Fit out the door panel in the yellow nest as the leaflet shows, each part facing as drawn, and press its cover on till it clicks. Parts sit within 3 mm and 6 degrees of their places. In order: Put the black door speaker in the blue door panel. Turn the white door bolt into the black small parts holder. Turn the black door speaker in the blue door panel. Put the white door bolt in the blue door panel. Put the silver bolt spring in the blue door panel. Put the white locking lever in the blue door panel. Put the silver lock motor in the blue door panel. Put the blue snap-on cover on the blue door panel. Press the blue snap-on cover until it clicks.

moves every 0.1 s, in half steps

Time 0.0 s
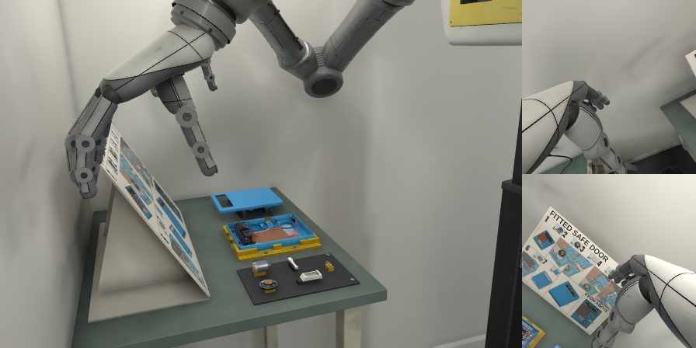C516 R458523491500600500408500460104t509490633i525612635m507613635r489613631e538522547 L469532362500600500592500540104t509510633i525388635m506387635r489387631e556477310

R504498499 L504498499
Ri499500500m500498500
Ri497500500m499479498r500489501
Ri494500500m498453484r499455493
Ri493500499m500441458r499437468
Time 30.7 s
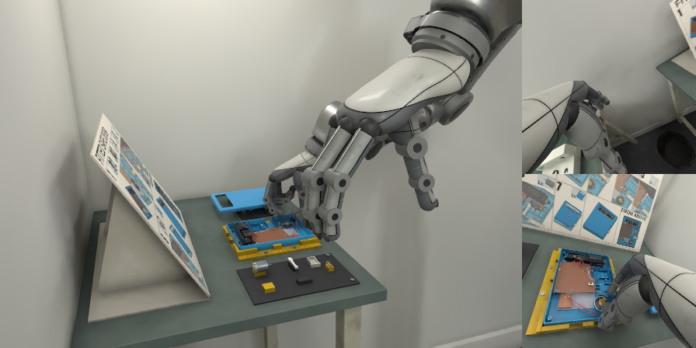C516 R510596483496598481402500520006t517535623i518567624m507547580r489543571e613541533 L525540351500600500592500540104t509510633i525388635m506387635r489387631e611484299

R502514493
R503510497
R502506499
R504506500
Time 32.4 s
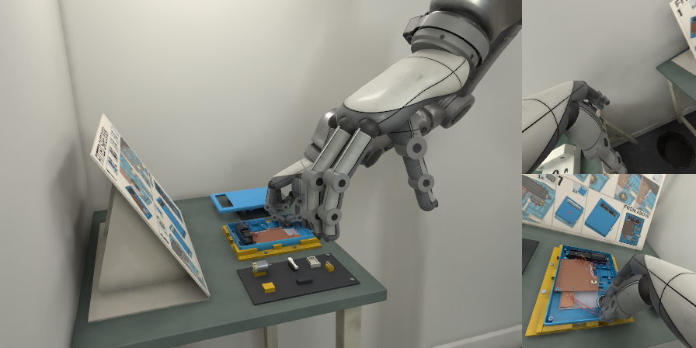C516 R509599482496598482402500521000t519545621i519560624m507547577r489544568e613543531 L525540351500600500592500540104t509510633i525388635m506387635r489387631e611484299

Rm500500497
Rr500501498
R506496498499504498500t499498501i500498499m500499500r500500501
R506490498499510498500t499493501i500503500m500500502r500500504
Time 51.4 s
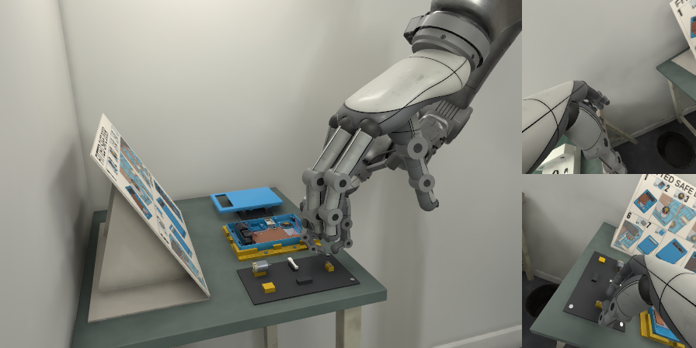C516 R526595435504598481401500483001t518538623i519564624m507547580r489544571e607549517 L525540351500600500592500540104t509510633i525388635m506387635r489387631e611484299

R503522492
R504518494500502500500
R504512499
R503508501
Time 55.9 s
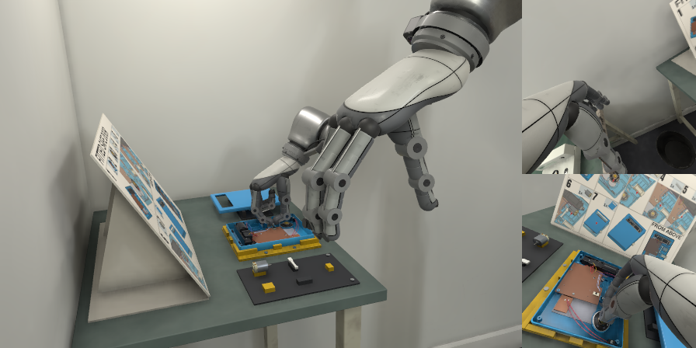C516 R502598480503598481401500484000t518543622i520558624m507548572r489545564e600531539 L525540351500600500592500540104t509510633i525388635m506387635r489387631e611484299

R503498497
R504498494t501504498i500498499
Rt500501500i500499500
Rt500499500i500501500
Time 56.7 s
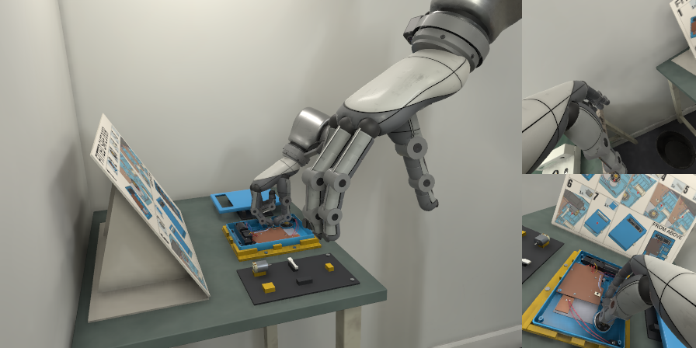C516 R502598479503598481401500484000t518542622i520559624m507548572r489545564e600532538 L525540351500600500592500540104t509510633i525388635m506387635r489387631e611484299

Rt499494500i499507500m500500503r500499502
Rt499495500i498508500m500499505r500499504
Ri499504500m500500506r500499505
R502496499i499500500m500499505r500500505
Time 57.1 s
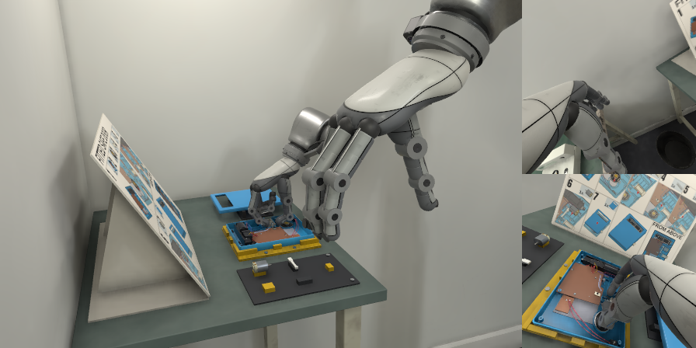C516 R502598479503598481401500484004t517537622i518567624m507547576r489543568e600532538 L525540351500600500592500540104t509510633i525388635m506387635r489387631e611484299

R501492504i500498500m500500502
R501488508t500502500m500500503r500500502
R501490508t501505500i501496500
R500494506t501505500i501495500
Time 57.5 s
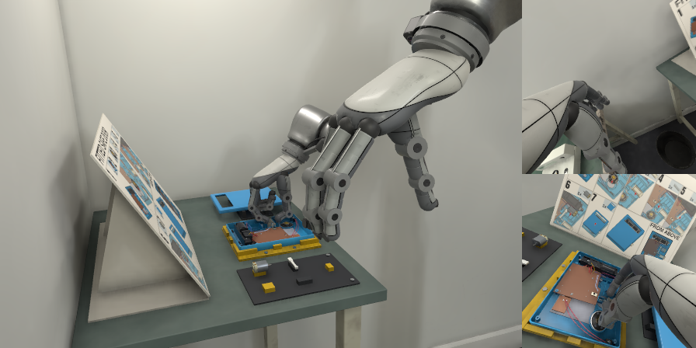C516 R501597481503598481401500484002t518538623i519565624m507547580r489543571e600530539 L525540351500600500592500540104t509510633i525388635m506387635r489387631e611484299

R501496502t501505500i501495500
Rt501505500i500495500
R502500499t501505500i500495500
R504504499t500501500i500499500
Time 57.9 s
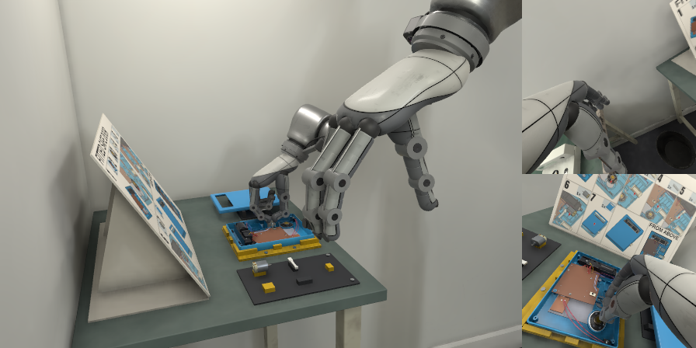C516 R501597481503598481401500484000t519544623i519559624m507547580r489543571e600530539 L525540351500600500592500540104t509510633i525388635m506387635r489387631e611484299

R503504497t501504499i501496498m500500498r500500499
R503506497t501505498i501495497m500500496r500500497
R503504497
Rm500500497r500500497
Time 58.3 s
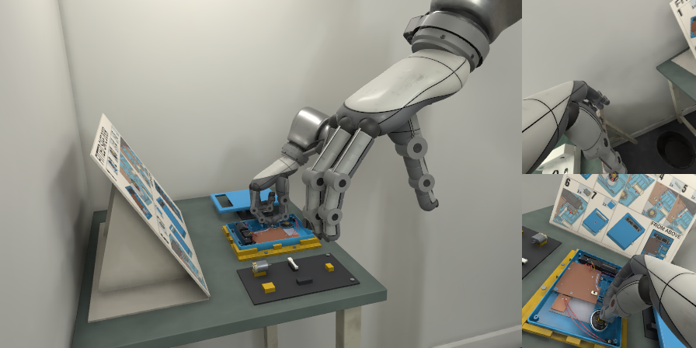C516 R501598481503598481401500484000t519546622i520558624m507547577r489543569e600531539 L525540351500600500592500540104t509510633i525388635m506387635r489387631e611484299

R504500499m500500497r500500497
Rm500500497r500500497
Rt500504499m500500497r500501497
Rm500500497
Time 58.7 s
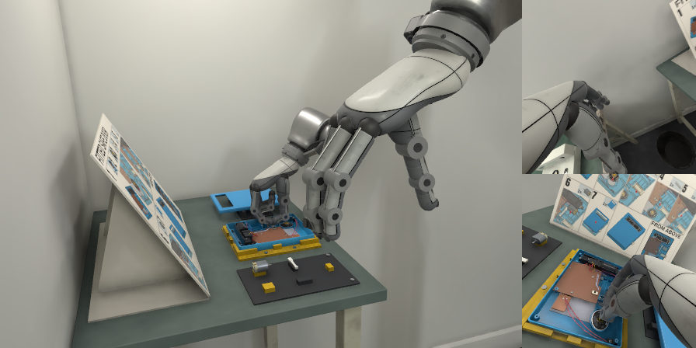C516 R501598481503598481401500484000t519546622i520558623m507547574r489544565e600531539 L525540351500600500592500540104t509510633i525388635m506387635r489387631e611484299

hold
Rr500501499
R502498499
R502494499
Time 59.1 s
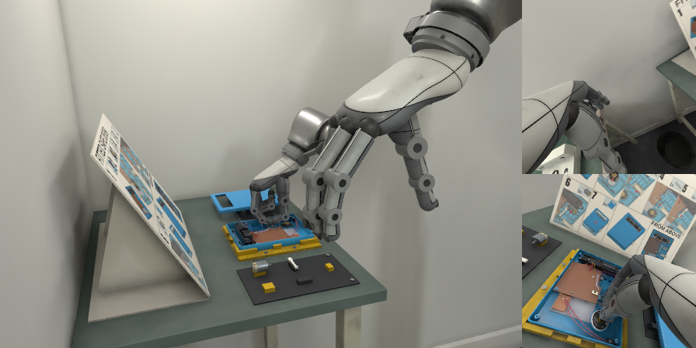C516 R501598481503598481401500484000t519546622i520558623m507547572r489545564e600531539 L525540351500600500592500540104t509510633i525388635m506387635r489387631e611484299

R502488499
R503478497
R505470490
R508468471
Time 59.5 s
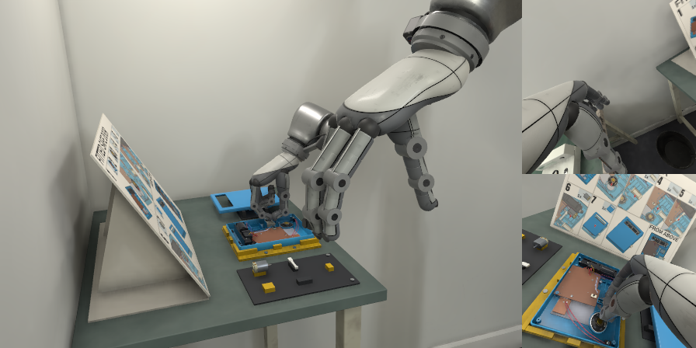C516 R501595480503598481401500484000t519546623i519558624m507547572r489545563e600530540 L525540351500600500592500540104t509510633i525388635m506387635r489387631e611484299

R510472449
R516484423t500501499i500498499m500500502r500499502
R517492406t499496500i499502500m499500506r500499505
R519496394t499493500i499505500m499500504r500498507
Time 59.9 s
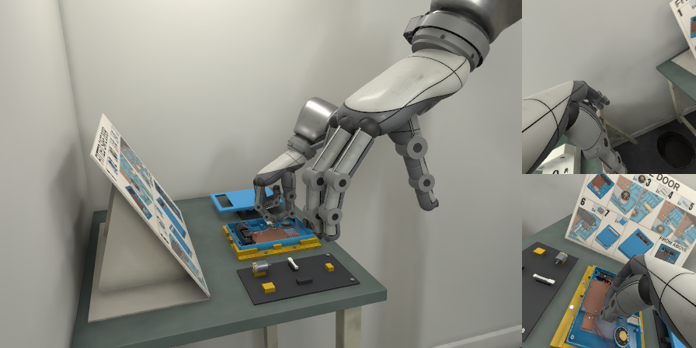C516 R504591465503598481401500484000t519545622i519558624m507547574r489544565e598536533 L525540351500600500592500540104t509510633i525388635m506387635r489387631e611484299

R520498396r500499506
R518500403m500500502e482532441
R517500416t500498500
R513500439m500500502
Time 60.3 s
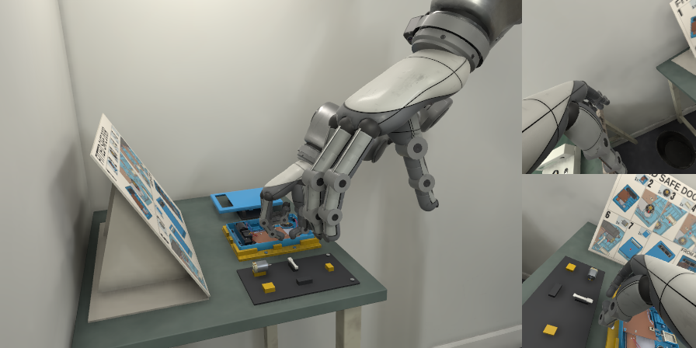C516 R508592444503598482401500484000t518539622i519563624m507547577r489543571e596543520 L525540351500600500592500540104t509510633i525388635m506387635r489387631e611484299

R509498462m500500502
R506498483m500500502
Rm500500502
R502498499
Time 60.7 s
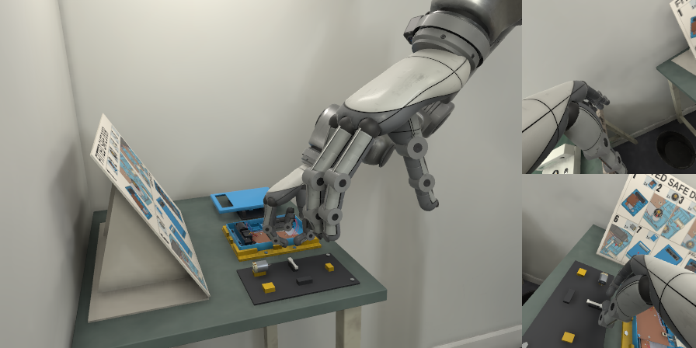C516 R509592439503598481401500484001t518538622i519563624m507547580r489543571e595545517 L525540351500600500592500540104t509510633i525388635m506387635r489387631e611484299

hold
R501500497
R503510492
R504520488498498501500
R505524490
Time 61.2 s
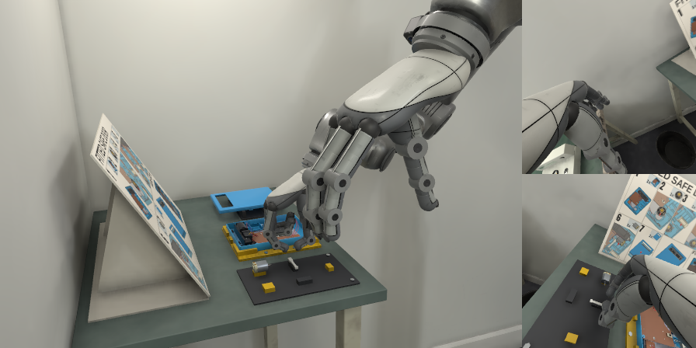C516 R509594438503598481401500484001t518538622i519563624m507547580r489543571e596546515 L525540351500600500592500540104t509510633i525388635m506387635r489387631e611484299

R503522492
R503518497
R503512497
R504506499
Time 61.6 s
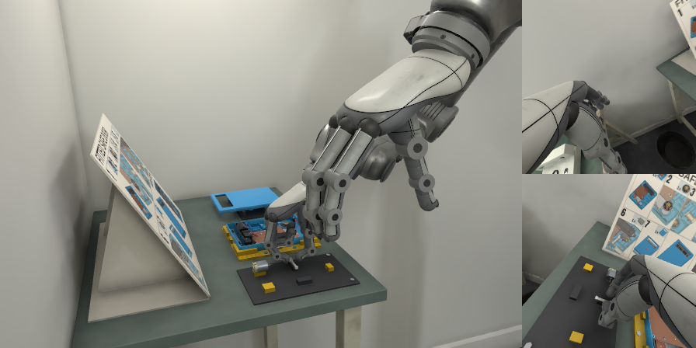C516 R510598437503598481401500483001t518538622i519563624m507547580r489543571e597547513 L525540351500600500592500540104t509510633i525388635m506387635r489387631e611484299

R503502501
hold
hold
R502498499t500502500i500498500
Rt501505500i501495500
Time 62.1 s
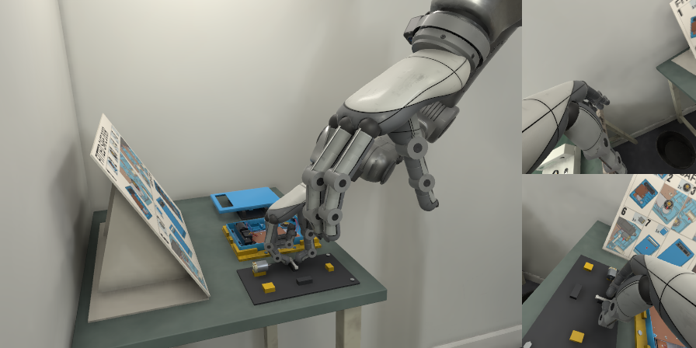C516 R510599437503598481401500483001t518538622i519563624m507547580r489543571e597547513 L525540351500600500592500540104t509510633i525388635m506387635r489387631e611484299

Rt501505500
Rt501505500i501495500
Rt500501500i500499500
Rt500504498i500496498m500500499r500500499
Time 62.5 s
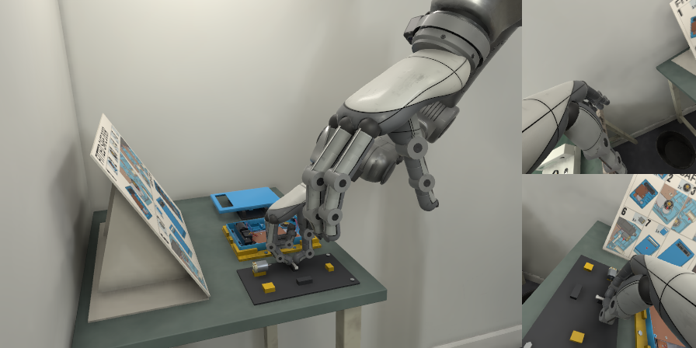C516 R510599437503598481401500483000t518543623i520559624m507547580r489543571e597547513 L525540351500600500592500540104t509510633i525388635m506387635r489387631e611484299

Rm500500497r500500497
Rt501505498i501495498m500500496
Rr500500497
Ri501496498m500500497r500500497
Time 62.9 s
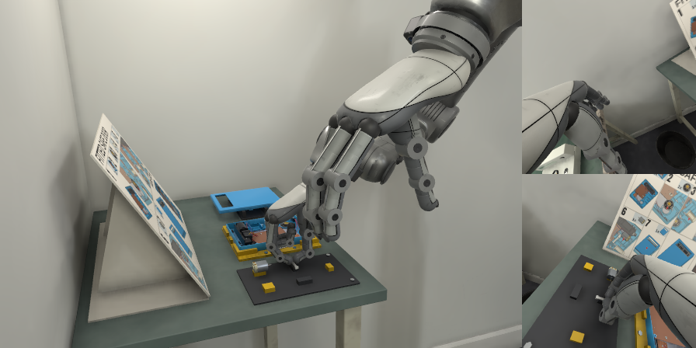C516 R510599437503598481401500483000t518543622i520558624m507547576r489543568e597547513 L525540351500600500592500540104t509510633i525388635m506387635r489387631e611484299

R502494499m500500497r500500497
R502486499
R503472501501498502500m500500497r500501498
R501464502501496502500
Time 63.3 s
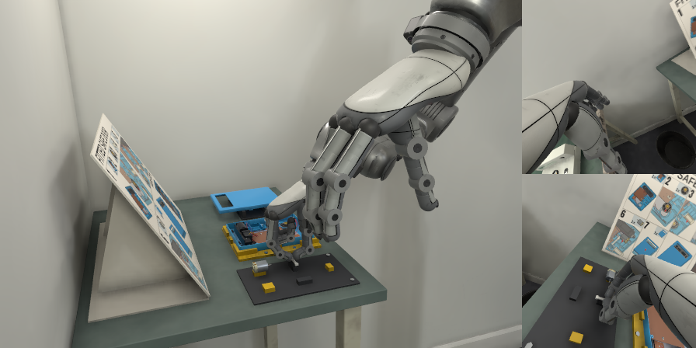C516 R510596437503598481401499483000t518543622i520559624m507547573r489544565e596547514 L525540351500600500592500540104t509510633i525388635m506387635r489387631e611484299

R500464504500486500500
R498468507499476498500
R496480512500468500500
R496490517500464500500
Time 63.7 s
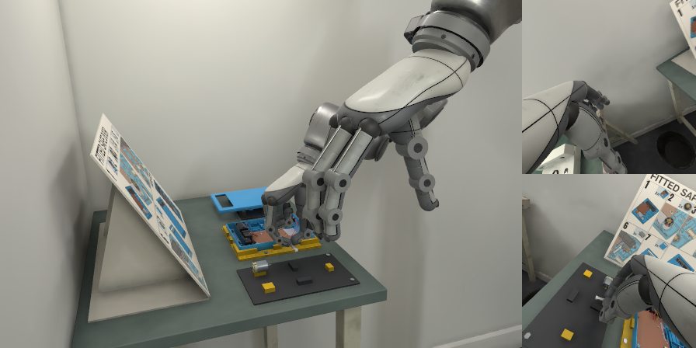C516 R509590438506598482405499467000t518543622i520559624m507547572r489544564e591540521 L525540351500600500592500540104t509510633i525388635m506387635r489387631e611484299

R493496522499464498500
R490496525499462498500
R491496531500462500500
R488496537498462501500
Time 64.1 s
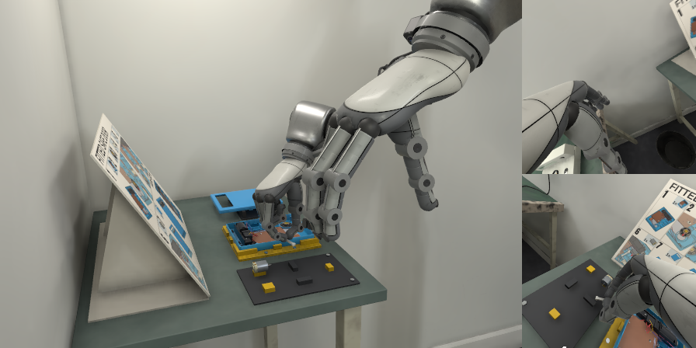C516 R507590444511598485418500443000t518543622i520559624m507547572r489544564e583528530 L525540351500600500592500540104t509510633i525388635m506387635r489387631e611484299

R488498541499462498500
R485496544499464498500
R483496550500464500500
R480496555500464500500
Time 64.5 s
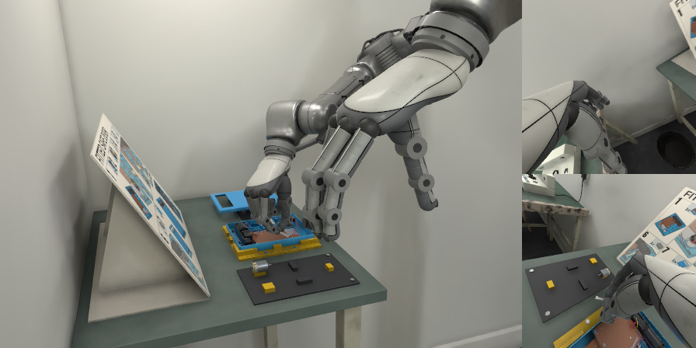C516 R503590454515598488437500422000t518543622i520559624m507547572r489544564e574513535 L525540351500600500592500540104t509510633i525388635m506387635r489387631e611484299

R482496554500464500500
R483496550500462500500
R483494545499462498500
R486496542499462498500
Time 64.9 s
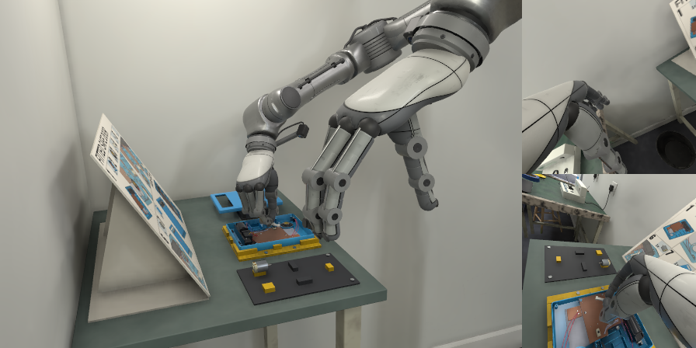C516 R499590465517598492461500408000t518543622i520559624m507547572r489544564e568508533 L525540351500600500592500540104t509510633i525388635m506387635r489387631e611484299

R488498537500462500500
R493498531502462499500
R493500526502462499500
R493504520502462499500
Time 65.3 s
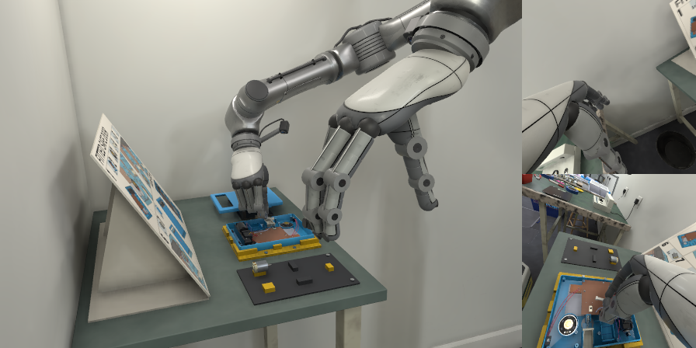C516 R496590472518598497488499401000t518543622i520559624m507547572r489544564e563508527 L525540351500600500592500540104t509510633i525388635m506387635r489387631e611484298

R496508517502464499500
R498508511501466497500
R501506508502472499500
R501502504502482499500
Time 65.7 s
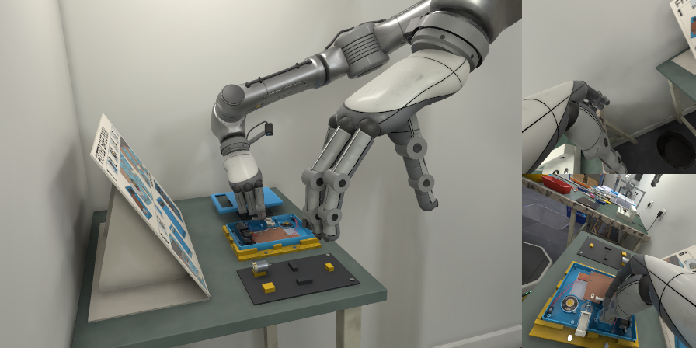C516 R495592475519598502512499401000t518543622i520559624m507547572r489544564e557509517 L525540351500600500592500540104t509510633i525388635m506387635r489387631e611484298

R503500501502492499500
R504498500
hold
hold
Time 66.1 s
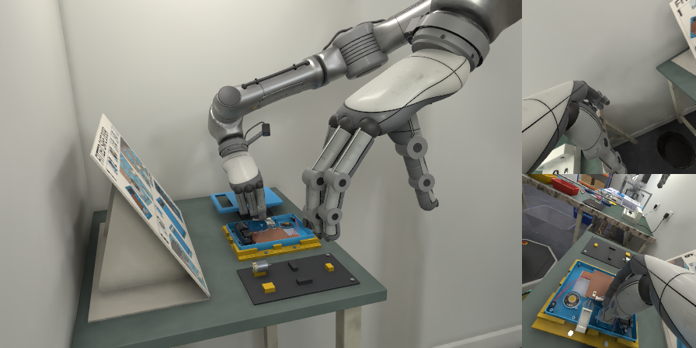C516 R495593476519598503516500401000t518543622i520559624m507547572r489544564e556509515 L525540351500600500592500540104t509510633i525388635m506387635r489387631e611484298

R504506499500502500500
R504514499500506500500
R502516499500506500500
R502514499501504502500
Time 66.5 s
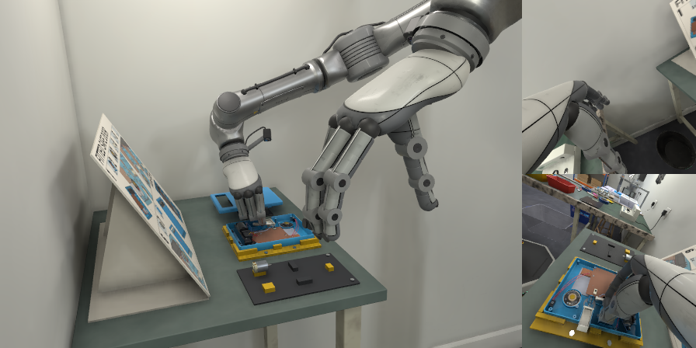C516 R495596476520598502513500401000t518543622i520559624m507547572r489544564e556511513 L525540351500600500592500540104t509510633i525388635m506387635r489387631e611484298

R504510499
R504506499
R504504499
Rt500503499r500501499
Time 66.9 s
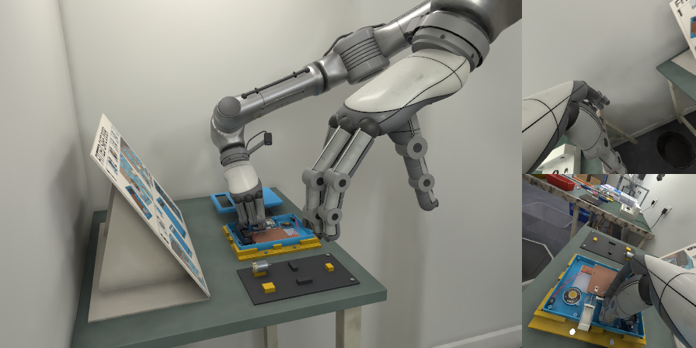C516 R495598476519598502512500401000t518543622i520559624m507547572r489544564e556512512 L525540351500600500592500540104t509510633i525388635m506387635r489387631e611484298

Rt500501500i500499500r500500499
Rt500499500i500501500r500499500
Rr500499501
Rt500499500i500502500
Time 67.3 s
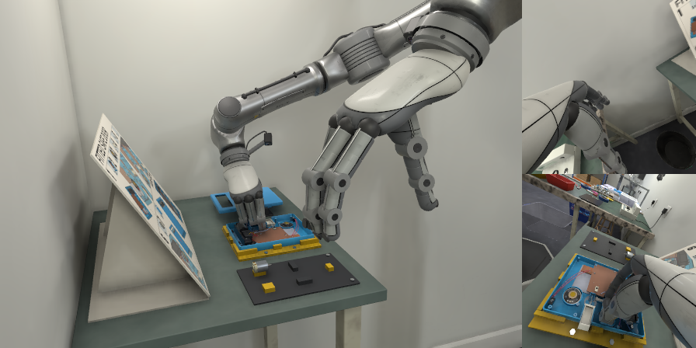C516 R495598476519598502512500401000t518542622i520559624m507547572r489544564e556512512 L525540351500600500592500540104t509510633i525388635m506387635r489387631e611484298

Rt500498500i500503500m500500501r500500501
Rt499496500i499504500
Rt499495500i499506500m500500504r500500503
Ri498506500m500500505r500500504
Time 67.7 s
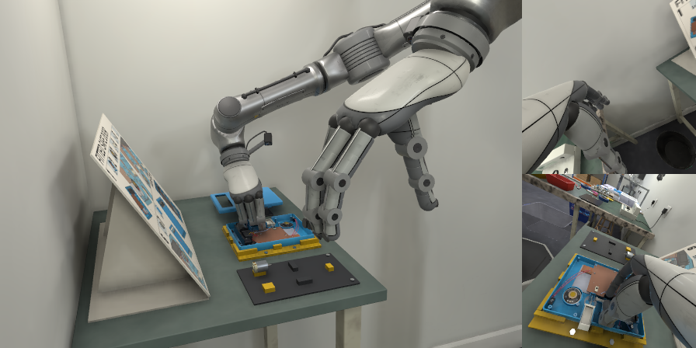C516 R495598476519598502512500401001t518538623i519564624m507547574r489544566e556512512 L525540351500600500592500540104t509510633i525388635m506387635r489387631e611484298

Rm500500502r500500505
Ri499503500m500500502
R504498499m500500502r500500502
hold
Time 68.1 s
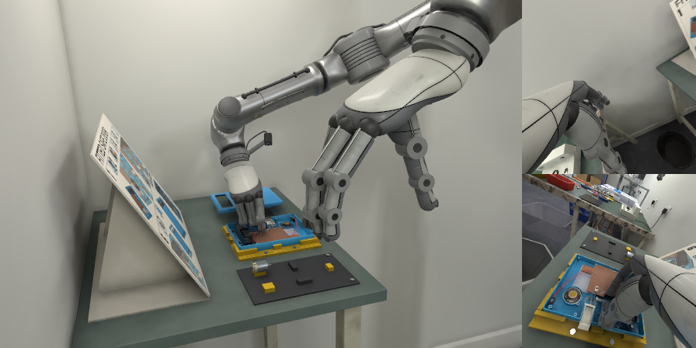C516 R495598476519598502512500401004t517537623i518567623m507547577r489544570e556512512 L525540351500600500592500540104t509510633i525388635m506387635r489387631e611484298

Ri500500501m500500502r500500501
Rm500500502
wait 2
R504494500i499500501
R504486499
